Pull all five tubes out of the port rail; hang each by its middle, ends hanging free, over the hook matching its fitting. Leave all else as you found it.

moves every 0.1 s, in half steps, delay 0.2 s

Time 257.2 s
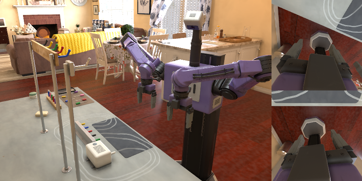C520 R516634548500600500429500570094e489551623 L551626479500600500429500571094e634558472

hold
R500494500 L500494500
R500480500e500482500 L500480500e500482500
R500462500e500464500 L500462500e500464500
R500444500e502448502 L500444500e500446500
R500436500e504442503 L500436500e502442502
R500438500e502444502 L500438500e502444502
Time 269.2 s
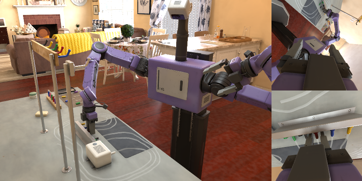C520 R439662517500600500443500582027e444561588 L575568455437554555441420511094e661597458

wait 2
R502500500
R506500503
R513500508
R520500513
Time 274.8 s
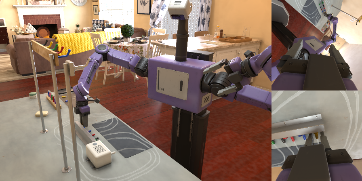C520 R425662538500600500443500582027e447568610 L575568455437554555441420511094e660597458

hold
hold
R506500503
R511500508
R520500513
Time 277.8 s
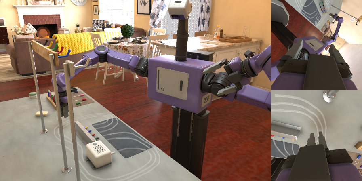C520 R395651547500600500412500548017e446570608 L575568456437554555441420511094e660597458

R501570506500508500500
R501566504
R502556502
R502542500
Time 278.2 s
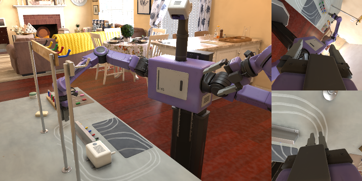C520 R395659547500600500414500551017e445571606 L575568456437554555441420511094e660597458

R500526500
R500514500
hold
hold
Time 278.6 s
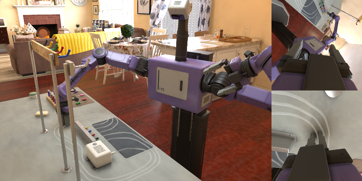C520 R395667548500600500414500552017e444573604 L575568455437554555441420511094e660597458

R500504500500500500483
hold
hold
hold
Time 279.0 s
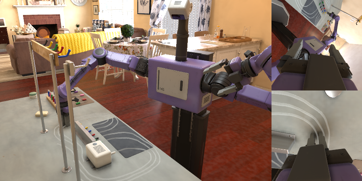C520 R395668548500600500414500552013e444573604 L575568456437554555441420511094e660597458

R500500502
R507478505499494504500
R514448513500488510500e519496556
R523412518499480516500e532502587
R531386521501474520500e541524604
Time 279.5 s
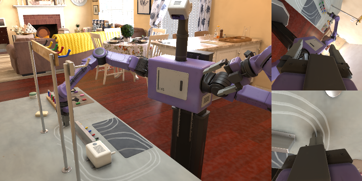C520 R396666548499600500414499551005e444573604 L575568455437554556441420511094e661597458

R535372520500470522500e544552603
R534366516500468522500e542578588
R531364511502468525500e536580565
R529362509502468525500e525568543
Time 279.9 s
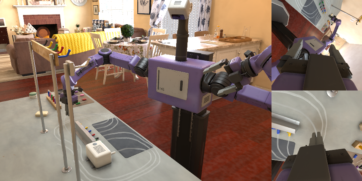C520 R401649551488599498408490538005e450576620 L575568456437554556441420511094e660597458

R526360504502468525500e518538525
R526358500502468525500e510514514
R525358494502468525500
R524356490502468525500
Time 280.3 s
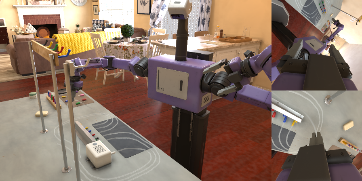C520 R405627552475597494405477521005e455588629 L575568456437554556441420511094e661597458

R523356486500466524500
R521356481500466524500
R520358477500466526500
R519358473500466526500e491446482
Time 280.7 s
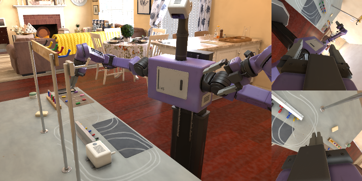C520 R409604551463592489407463504005e455586630 L575568455437554556441420511094e661597458

R517358468500466526500e491442478
R516360462500466524500e490440472
R515360458500466524500e490436466
R514362456500468524500
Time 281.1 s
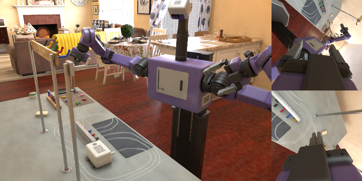C520 R412581546453586481414450487005e454578627 L575568456437554555441420511094e661597458

R514362452498468524500
R511362449498468526500
R511364447498470524500
R509372447498472524500
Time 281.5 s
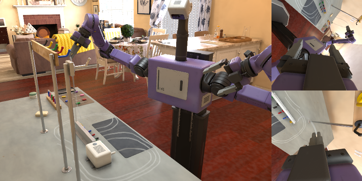C520 R414558539447580472425440472005e453567621 L575568456437554555441420511094e660597458

R508390453499476520500
R505414460499480516500
R502446476
R500474488499494506500
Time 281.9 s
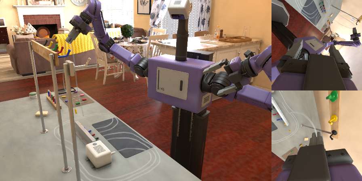C520 R416538531443573463438432462005e454555614 L575568455437554555441420511094e661597458

hold
hold
hold
hold
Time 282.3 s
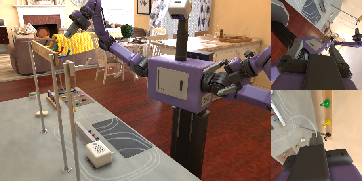C520 R416534528442571460442429460005e454552611 L575568456437554555441420511094e661597458

hold
hold
hold
hold
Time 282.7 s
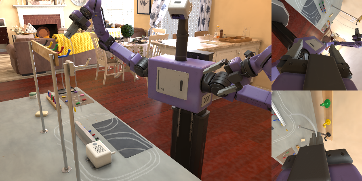C520 R416534528442571460442429460005e454552611 L575568455437554555441420511094e661597458

hold
hold
hold
R478500486
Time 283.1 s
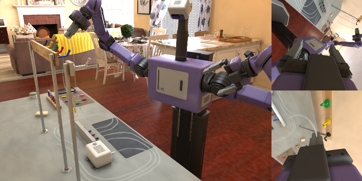C520 R416534528442571460442429460005e454552611 L575568455437554555441420511094e660597458

R456500470e489496468
R437500455
R426500447
R424500447
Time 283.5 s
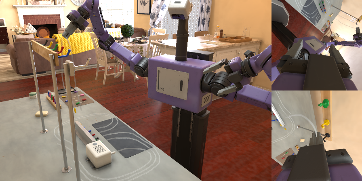C520 R412533526442571460442430460005e454551610 L575568456437554555441420511094e660597458

R428500447
R436502449
R448506447
R470512446
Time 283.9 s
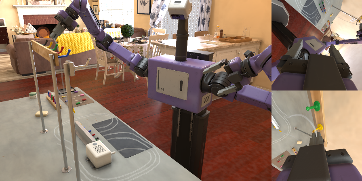C520 R400534517442572461441430459005e452549601 L575568455437554555441420511094e660597458

R494518448
R512526455e493508481
R518530463
R514536476
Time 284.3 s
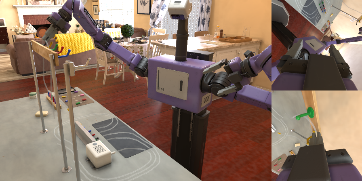C520 R396536509442571461442430460005e452547593 L575568455437554555441420511094e660597458

R506538487500500500512
R501530496
hold
hold
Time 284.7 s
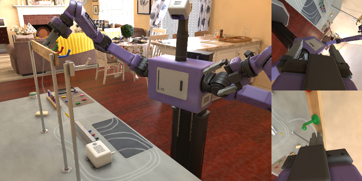C520 R398541505441571460442429460016e451549593 L575568455437554555441420511094e660597458

R506500503
R524490514
R547480532
R573468551
